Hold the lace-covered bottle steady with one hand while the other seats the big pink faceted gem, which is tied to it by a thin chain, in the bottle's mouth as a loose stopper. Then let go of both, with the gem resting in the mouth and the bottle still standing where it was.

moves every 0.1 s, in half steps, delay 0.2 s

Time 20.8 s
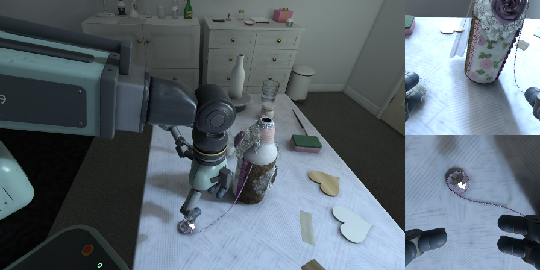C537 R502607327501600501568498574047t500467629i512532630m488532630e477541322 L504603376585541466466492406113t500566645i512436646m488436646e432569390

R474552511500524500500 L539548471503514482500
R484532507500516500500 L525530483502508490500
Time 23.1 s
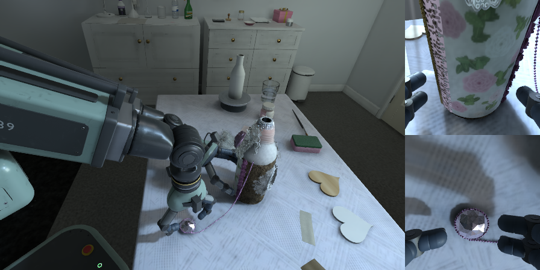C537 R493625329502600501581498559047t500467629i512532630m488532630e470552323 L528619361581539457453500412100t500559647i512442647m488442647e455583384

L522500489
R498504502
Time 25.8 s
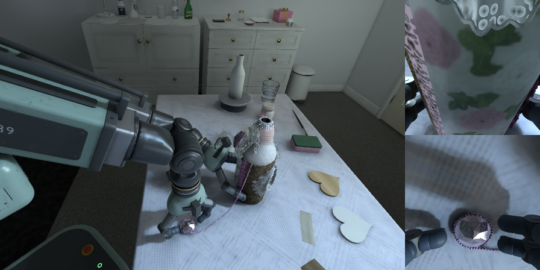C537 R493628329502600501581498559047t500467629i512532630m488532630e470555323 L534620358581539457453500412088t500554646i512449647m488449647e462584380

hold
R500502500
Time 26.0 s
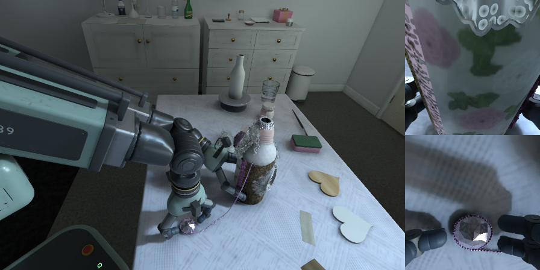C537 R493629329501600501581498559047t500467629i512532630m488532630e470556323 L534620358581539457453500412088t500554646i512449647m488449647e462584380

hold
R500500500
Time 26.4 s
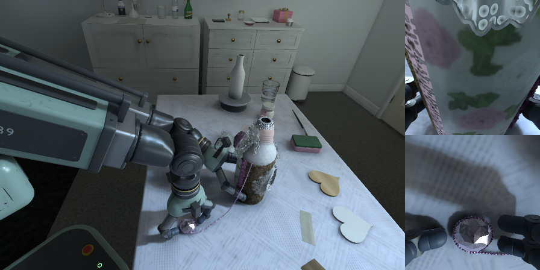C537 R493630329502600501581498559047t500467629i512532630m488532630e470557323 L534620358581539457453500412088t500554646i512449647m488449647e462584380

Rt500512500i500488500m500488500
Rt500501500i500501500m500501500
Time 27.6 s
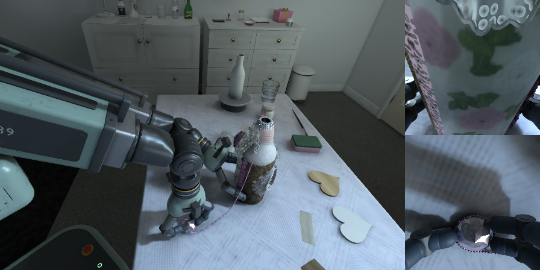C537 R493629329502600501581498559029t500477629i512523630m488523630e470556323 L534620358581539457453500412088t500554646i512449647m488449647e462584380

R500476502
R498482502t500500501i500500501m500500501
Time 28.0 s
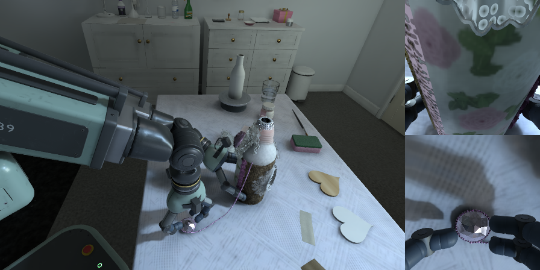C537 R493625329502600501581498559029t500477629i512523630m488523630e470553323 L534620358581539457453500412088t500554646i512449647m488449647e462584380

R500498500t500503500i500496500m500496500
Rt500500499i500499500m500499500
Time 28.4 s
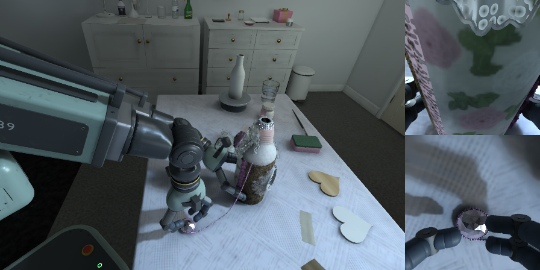C537 R493624329502600501581498559021t500481630i512519630m488519631e470552323 L534620358581539457453500412088t500554646i512449647m488449647e462584380

R502484504t500499500i500499500m500499500
R502486502t500502499i500498499m500498499
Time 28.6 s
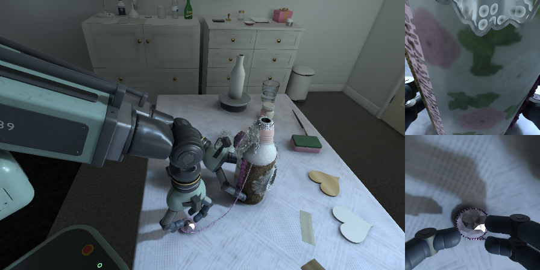C537 R493624329502600501581498559022t500480629i512519630m488519630e470552323 L534620358581539457453500412088t500554646i512449647m488449647e462584380

Rt500501500i500500501m500500501
hold
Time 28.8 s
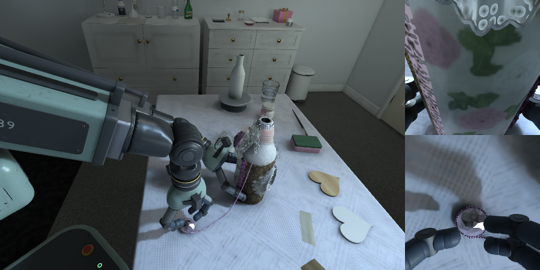C537 R493623329502600501581498559021t500480629i512518630m488518630e470551323 L534620358581539457453500412088t500554646i512449647m488449647e462584380

hold
hold
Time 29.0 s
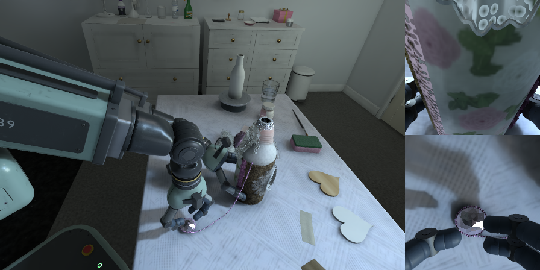C537 R493622329501600501581498559020t500481629i512519631m488518631e470551323 L534620358581539457453500412088t500554646i512449647m488449647e462584380

Rt500499502m500501501
Rt500492508i500505505m500506505
Rt500475516i500527516m500527516
Rt500460516i500543516m500542516
Rt500457508i500546508m500546508
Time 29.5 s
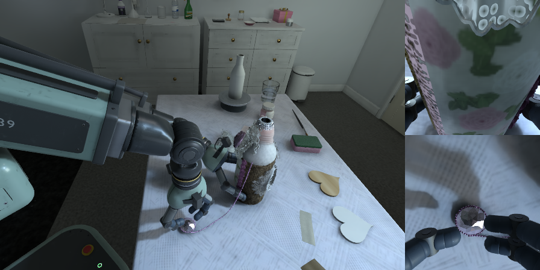C537 R493622329502600501581498559024t500479632i512520632m488520633e470551323 L534620358581539457453500412088t500554646i512449647m488449647e462584380

Rt500469500
hold
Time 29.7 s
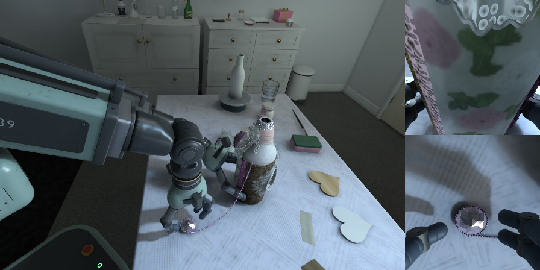C537 R493622329502600501581498559085t500449647i512552648m488551649e470551323 L534620358581539457453500412088t500554646i512449647m488449647e462584380

Rt500493498i500505499m500505498
Rm500502499
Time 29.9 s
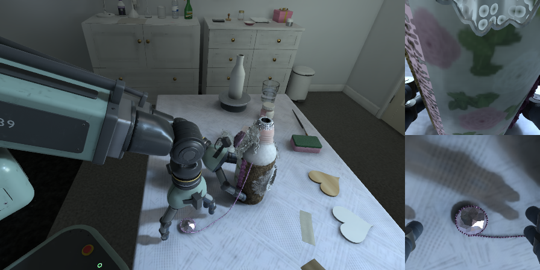C537 R493622329502600501581498559124t500429647i512570647m488571648e470551323 L534620358581539457453500412088t500554646i512449647m488449647e462584380

Rt500499500
Rt500507500i500491500m500492500
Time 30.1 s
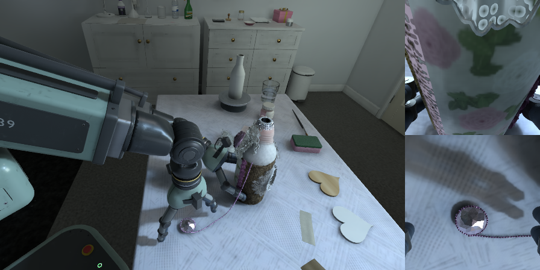C537 R493622329502600501581498559126t500426646i512573647m488573647e470551323 L534620358581539457453500412088t500554646i512449647m488449647e462584380

Rt500513500i500488500m500488500
Ri500489500m500488500
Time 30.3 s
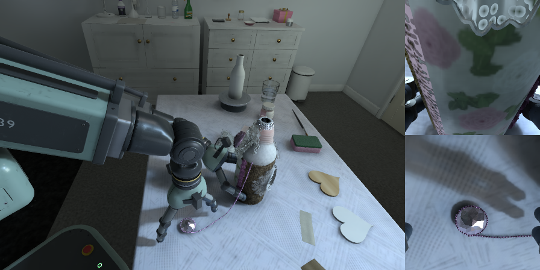C537 R493622329502600501581498559126t500425645i512574647m488573647e470551323 L534620358581539457453500412088t500554646i512449647m488449647e462584380

Rt500509500i500489500m500489500
Rt500506500i500489500m500489500
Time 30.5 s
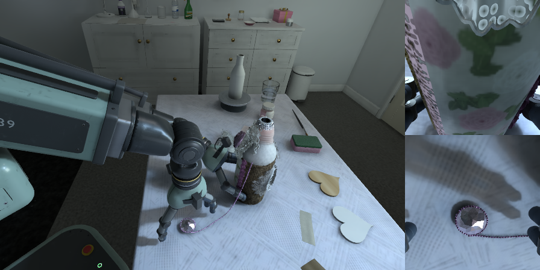C537 R493622329502600501581498559111t500435646i512563647m488564647e470551323 L534620358581539457453500412088t500554646i512449647m488449647e462584380

Rt500506500i500489500m500489500
Rt500506500i500489500m500489500
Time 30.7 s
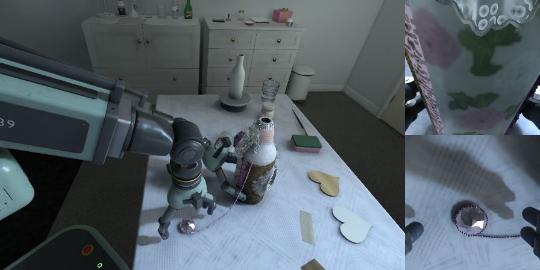C537 R493622329502600501581498559104t500439646i512559647m488559647e470551323 L534620358581539457453500412088t500554646i512449647m488449647e462584380

Rt500507500i500489500m500489500
Rt500508500i500489500m500488500
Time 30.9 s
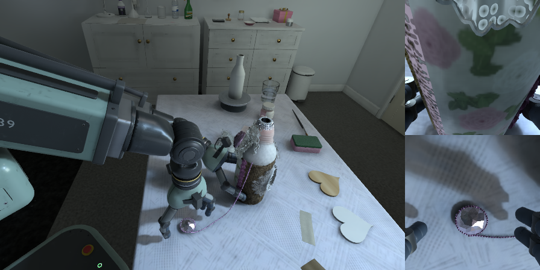C537 R493622329502600501581498559090t500443646i512551647m488550647e470551323 L534620358581539457453500412088t500554646i512449647m488449647e462584380

Rt500508500i500489500m500488500
Rt500509500i500488500m500489500
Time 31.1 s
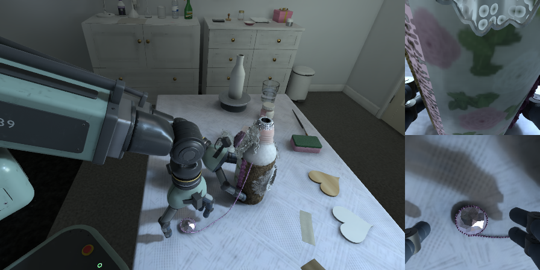C537 R493622329502600501581498559082t500446646i512546647m488546647e470551323 L534620358581539457453500412088t500554646i512449647m488449647e462584380

Rt500509500i500495500m500495500
Rt500509500i500495500m500496500
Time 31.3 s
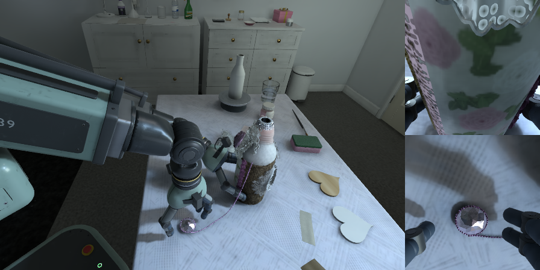C537 R493622329502600501581498559070t500451646i512539647m488538647e470551323 L534620358581539457453500412088t500554646i512449647m488449647e462584380

Rt500511500m500497500
Rt500502499i500496499m500496499
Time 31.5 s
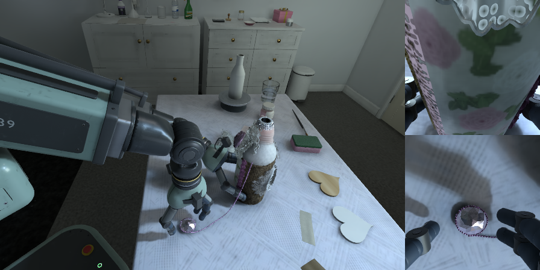C537 R493622329502600501581498559058t500458646i512533647m488533647e470551323 L534620358581539457453500412088t500554646i512449647m488449647e462584380

Rt500502500i500499500m500499500
Rt500502500i500498500m500499500
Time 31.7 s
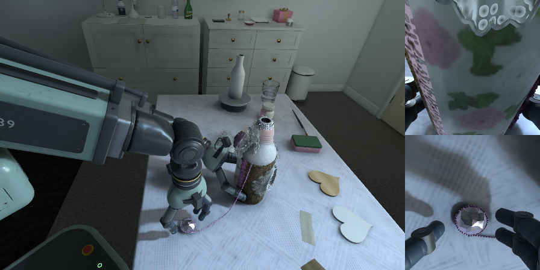C537 R493622329502600501581498559052t500463646i512532647m488532647e470551323 L534620358581539457453500412088t500554646i512449647m488449647e462584380

Rt500507499i500496499m500496499
Rt500501500i500500499m500499500
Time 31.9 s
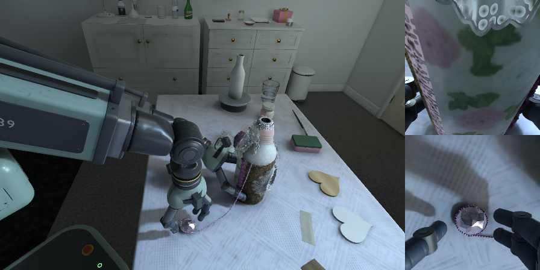C537 R493622329502600501581498559049t500465646i512530647m488530647e470551323 L534620358581539457453500412088t500554646i512449647m488449647e462584380

Rt500502500i500501500m500501500
hold
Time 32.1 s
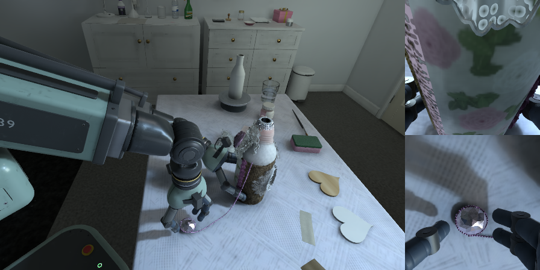C537 R493622329502600501581498559045t500467645i512529646m488529646e470551323 L534620358581539457453500412088t500554646i512449647m488449647e462584380

R498498502498498500500
R498500502i500501500
hold
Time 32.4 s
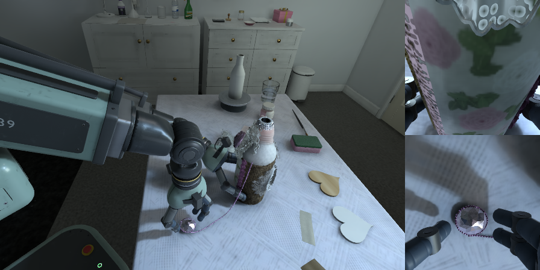C537 R493622329502600501581498559044t500468645i512530646m488530646e470551323 L534620358581539457453500412088t500554646i512449647m488449647e462584380

R498502502
R498504500
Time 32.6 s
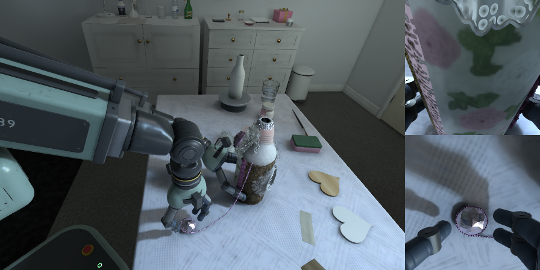C537 R493623329501600501580498560045t500469645i512530646m488530646e470551323 L534620358581539457453500412088t500554646i512449647m488449647e462584380

R498504500
R498504500
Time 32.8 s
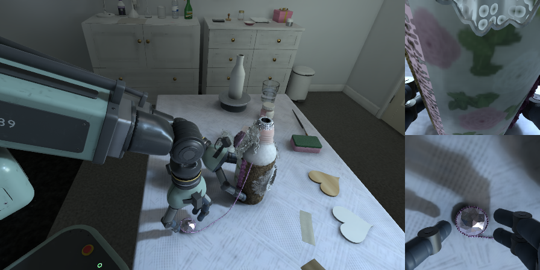C537 R493623329502600501580498560045t500469645i512531646m488530646e470551323 L534620358581539457453500412088t500554646i512449647m488449647e462584380

R498504502
hold
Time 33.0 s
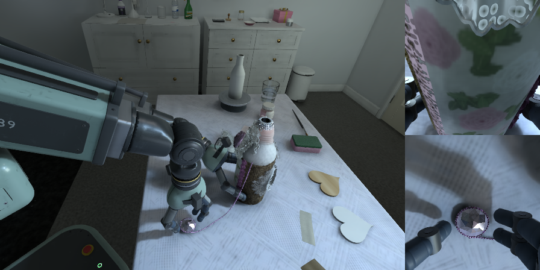C537 R493623329502600501580498560045t500469645i512531646m488530646e470552323 L534620358581539457453500412088t500554646i512449647m488449647e462584380

R498502502
hold
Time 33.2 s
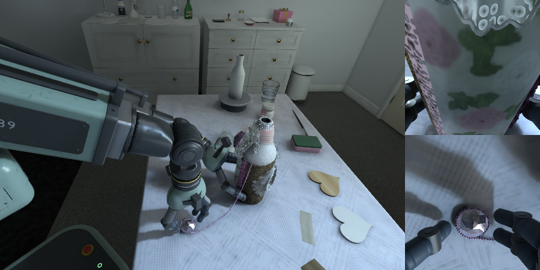C537 R493624329502600501580498560045t500469645i512531646m488530646e470552323 L534620358581539457453500412088t500554646i512449647m488449647e462584380

hold
hold
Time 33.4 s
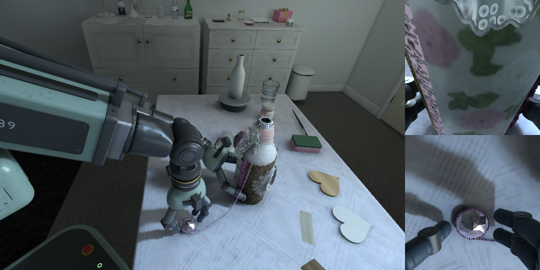C537 R493624329502600501580498560045t500469645i512531646m488530646e470552323 L534620358581539457453500412088t500554646i512449647m488449647e462584380

R500500500
R500504500
R500508498
R500508498
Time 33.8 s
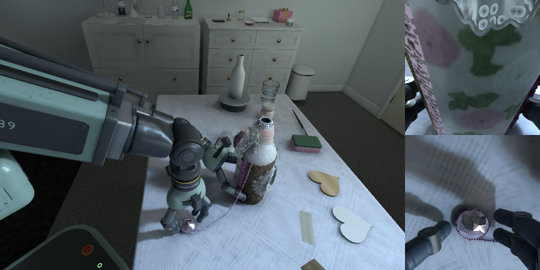C537 R493624329501600501580498560045t500469645i512531646m488530646e470553323 L534620358581539457453500412088t500554646i512449647m488449647e462584380

R500506500
hold
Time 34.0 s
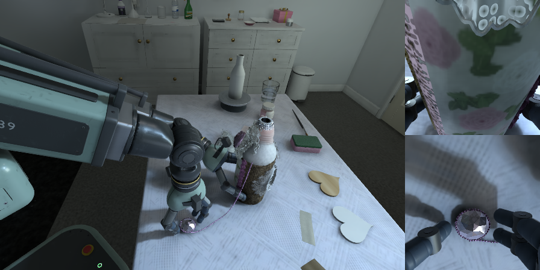C537 R493625329501600501580499560045t500469645i512531646m488530646e470553323 L534620358581539457453500412088t500554646i512449647m488449647e462584380

Rt500508500i500492500m500492500
Rt500512500i500488500m500488500
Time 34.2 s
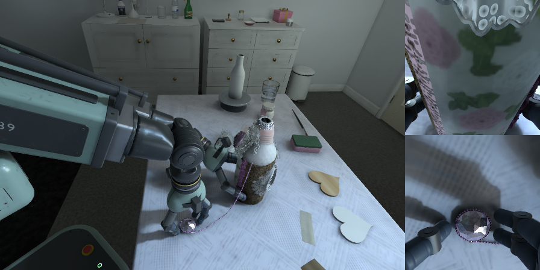C537 R493626329501600501580499560045t500469645i512531646m488530646e470554323 L534620358581539457453500412088t500554646i512449647m488449647e462584380

Rt500508500i500492500m500493500
Rt500503499i500498499
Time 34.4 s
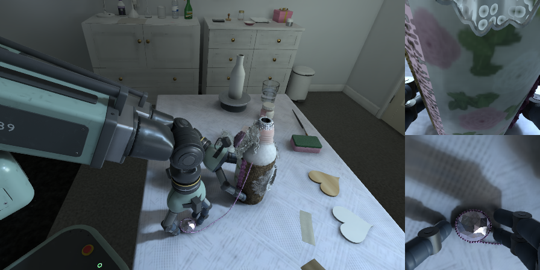C537 R493626329501600500580499560038t500472646i512527646m488526647e470554323 L534620358581539457453500412088t500554646i512449647m488449647e462584380

Rt500503498i500500499
Rt500506498i500497499m500496499
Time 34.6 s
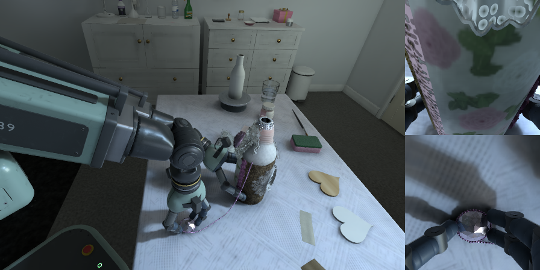C537 R493626329501600500580499560030t500475646i512523647m488523647e470554323 L534620358581539457453500412088t500554646i512449647m488449647e462584380

hold
R498500500
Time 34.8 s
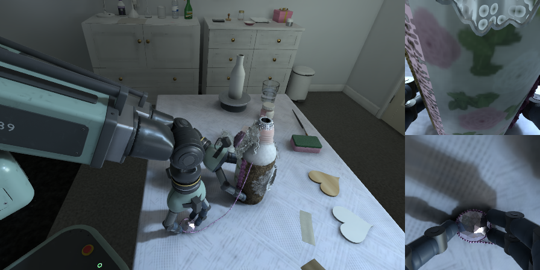C537 R493626329501600500580499560031t500476645i512523646m488523647e470554323 L534620358581539457453500412088t500554646i512449647m488449647e462584380

hold
hold
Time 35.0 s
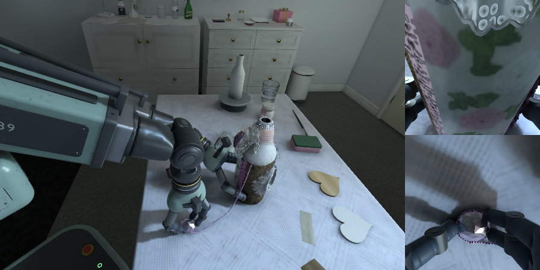C537 R493626329501600501580499560030t500476645i512523646m488523647e470554323 L534620358581539457453500412088t500554646i512449647m488449647e462584380

hold
R500502502502500500500
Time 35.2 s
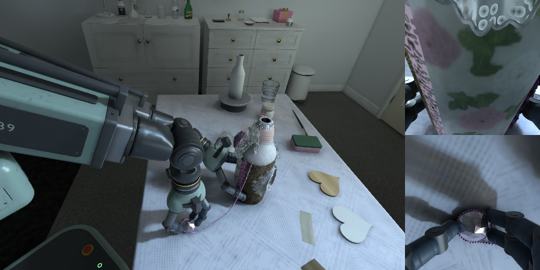C537 R493626329502600501580498560029t500477645i512523646m488523647e470554323 L534620358581539457453500412088t500554646i512449647m488449647e462584380

R500502502502500498500 Lt500491501i500507499
R500504500
hold
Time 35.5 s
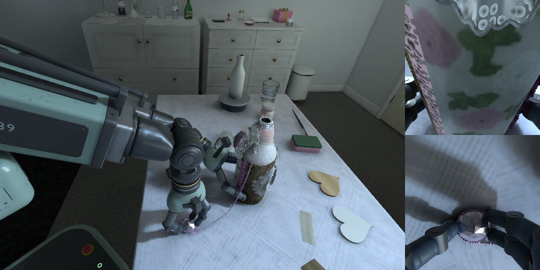C537 R493626329502600501580498560030t500476645i512523646m488523647e470554323 L534620358581539457453500412088t500554646i512449647m488449647e462584380

hold
hold
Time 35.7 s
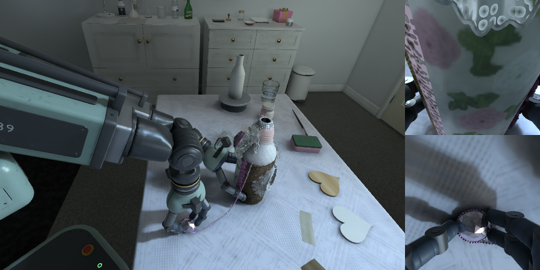C537 R493626329502600501580498560029t500477645i512523646m488523647e470554323 L534620358581539457453500412088t500554646i512449646m488449647e462584380

hold
Rt500504500m500495499
hold
hold
R500504502
hold
R500498500500500500500
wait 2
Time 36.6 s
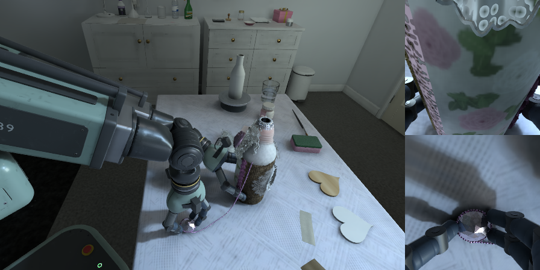C537 R493626329502600501580498560030t500477645i512523646m488523647e470554323 L534620358581540457453500412088t500554646i512449646m488449647e462584380

R500494502502500498500
R500490502
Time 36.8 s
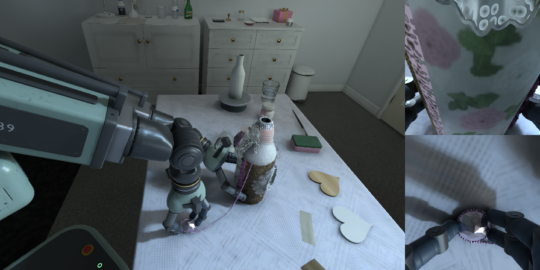C537 R493626329502600501580498560030t500476646i512523646m488523647e470554323 L534620358581540457453500412088t500554646i512449646m488449647e462584380

R500486502
R502484500500500500500
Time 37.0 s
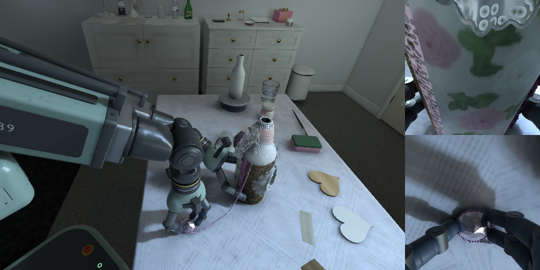C537 R493625329502600502580497560030t500476646i512523646m488523647e469553323 L534620358581540457453500412088t500554646i512449646m488449647e462584380

hold
hold
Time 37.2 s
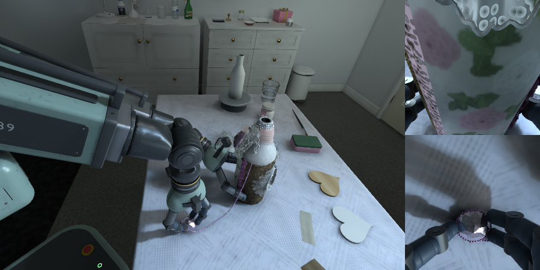C537 R493624329502600502580497560030t500476646i512523646m488523647e469553323 L534620358581540457453500412088t500554646i512449646m488449647e462584380

hold
hold
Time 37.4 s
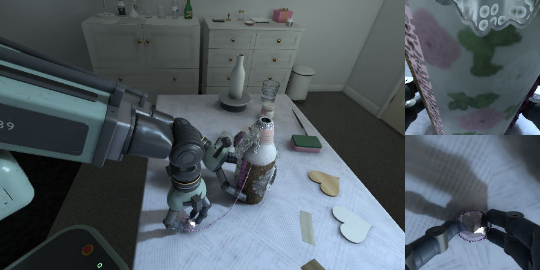C537 R493624329502600502580497560030t500476646i512523646m488523647e470552323 L534620358581540457453500412088t500554646i512449646m488449647e462584380

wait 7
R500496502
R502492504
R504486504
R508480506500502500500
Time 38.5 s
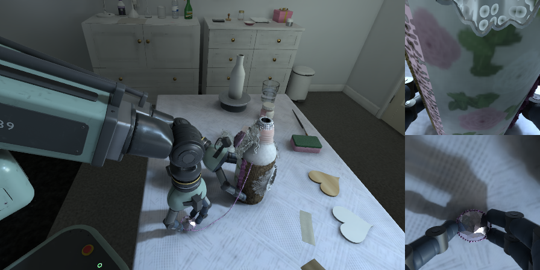C537 R493623329502600502580497560030t500476646i512523646m488523647e470552323 L534620358581540457453500412088t500554646i512449646m488449647e462584380

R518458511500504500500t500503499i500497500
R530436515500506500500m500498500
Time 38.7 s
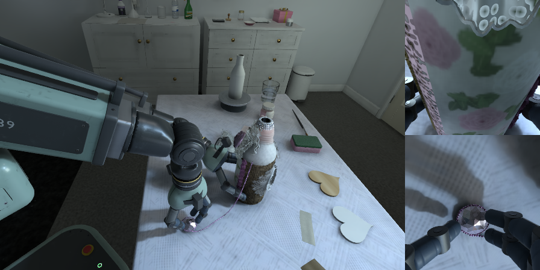C537 R494622329502600502580497560024t500479645i512521646m488520646e470551323 L534620358581540457453500412088t500554646i512449646m488449647e462584380

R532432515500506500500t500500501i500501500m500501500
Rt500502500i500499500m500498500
